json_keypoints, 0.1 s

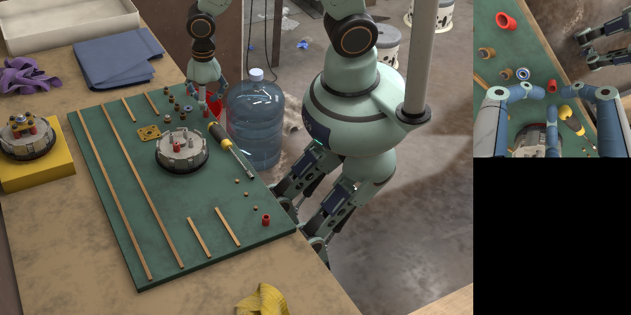R 332 -125 65, 0 0 -100, -48 87 1, 26, tips 0 -21 133, 19 10 133, -18 10 133. Base. Camera 785 989 940, -33 -67 -67, -90 44 0
{"arm": {"points": [332.2, -125.1, 184.7, 343.1, -144.8, 64.5, 320.6, -104.3, 64.8], "thumb": [0.0, -21.0, 132.6], "index": [18.6, 10.2, 132.8], "middle": [-18.5, 10.3, 132.7]}, "base": [0.0, 0.0, 0.000]}

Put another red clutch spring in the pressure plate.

{"arm": {"points": [332.1, -124.6, 184.1, 343.1, -144.6, 64.0, 320.7, -104.1, 64.1], "index": [18.0, 10.0, 132.8], "middle": [-17.9, 11.0, 132.7]}, "base": [-0.1, 0.0, 0.000]}
